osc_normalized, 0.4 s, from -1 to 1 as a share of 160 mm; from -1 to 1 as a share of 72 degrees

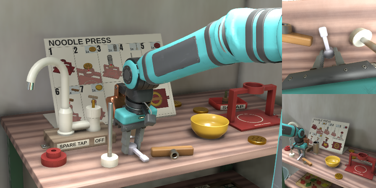R 588 -116 18, 17 -2 -99, 12 99 0, 30. Camera -227 665 515, 68 -68 -29, -70 -72 4

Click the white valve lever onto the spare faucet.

[-0.007, 0.000, 0.081, 0.000, 0.000, 0.000, 1.00]
